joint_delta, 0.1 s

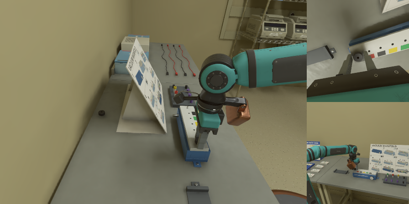R joints 33 -9 117 0 71 166, 475 -268 79, 0 -1 -100, -33 -95 1, 35. Base. Camera 745 104 468, -24 -82 -52, -97 25 6

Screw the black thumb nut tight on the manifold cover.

R501500501501499407506 B500500500
